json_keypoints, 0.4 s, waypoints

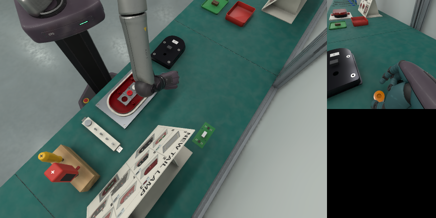R 370 331 50, -55 16 -82, 28 96 0, 24, tips 15 20 124, 15 74 125, 6 43 74, -10 40 66, -21 39 59. Base. Camera 773 98 753, -34 18 -92, 47 88 0
{"arm": {"points": [436.0, 311.8, 148.4, 363.6, 309.8, 50.3, 375.7, 351.9, 50.3], "thumb": [14.7, 19.7, 124.4], "index": [15.1, 73.8, 125.3], "middle": [6.0, 43.2, 74.2], "ring": [-9.9, 39.9, 65.6], "little": [-21.1, 39.2, 59.4]}, "base": [0.0, 0.0, 0.000]}

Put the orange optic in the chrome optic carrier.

{"arm": {"points": [436.5, 314.6, 119.0, 364.4, 312.0, 20.7, 375.7, 354.3, 21.0], "thumb": [14.8, 19.8, 124.4], "index": [15.0, 74.3, 125.3], "middle": [5.9, 43.6, 73.9], "ring": [-9.9, 39.9, 65.1], "little": [-21.5, 38.8, 59.2]}, "base": [-0.2, -0.1, 0.000]}
